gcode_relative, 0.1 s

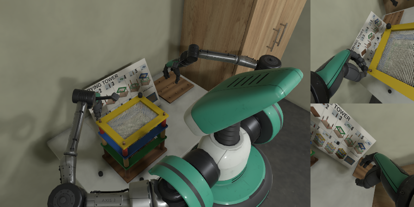R 510 -303 265, -4 1 -100, 100 2 -4, 46, tips 15 16 125, 24 77 125, 6 77 125, -10 41 66, -22 39 60. L 517 148 335, 0 0 -100, -79 61 0, 13, tips 15 -33 124, 24 -61 125, 6 -61 125, -10 -42 56, -22 -42 51. Base. Camera -162 498 1139, 49 -50 -71, -70 -71 2

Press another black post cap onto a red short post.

T1 G91 G1 X0.0 Y0.0 Z0.0 A0.0 B0.0 C0.0 S45.8
T2 G91 G1 X-0.5 Y0.0 Z-0.6 A0.0 B0.0 C0.0 S0.0
